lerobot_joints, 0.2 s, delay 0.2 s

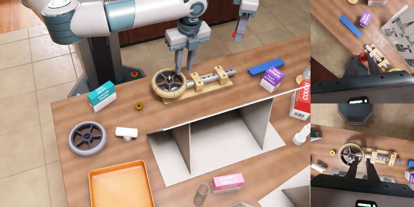R joints 103 -1 -89 75 -78 94 -97, 602 120 126, 0 -1 -100, 12 99 -1, 30. L joints 131 47 -123 97 -64 87 89, 594 341 183, 0 0 -100, 75 -67 0, 35. Torso joints 605. Camera 1137 -265 806, -53 27 -80, 46 89 0
{"right_j1.pos": 102.9, "right_j2.pos": -0.9, "right_j3.pos": -89.0, "right_j4.pos": 74.8, "right_j5.pos": -77.8, "right_j6.pos": 94.3, "right_j7.pos": -96.9, "right_grip.pos": 23, "left_j1.pos": 130.9, "left_j2.pos": 47.4, "left_j3.pos": -122.8, "left_j4.pos": 97.1, "left_j5.pos": -64.2, "left_j6.pos": 86.7, "left_j7.pos": 89.3, "left_grip.pos": 28, "t1.pos": 605.1}

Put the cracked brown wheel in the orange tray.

{"right_j1.pos": 99.3, "right_j2.pos": -0.7, "right_j3.pos": -91.1, "right_j4.pos": 76.8, "right_j5.pos": -80.9, "right_j6.pos": 90.7, "right_j7.pos": -95.6, "right_grip.pos": 23, "left_j1.pos": 131.0, "left_j2.pos": 47.4, "left_j3.pos": -122.8, "left_j4.pos": 97.1, "left_j5.pos": -64.2, "left_j6.pos": 86.7, "left_j7.pos": 89.3, "left_grip.pos": 20, "t1.pos": 605.1}
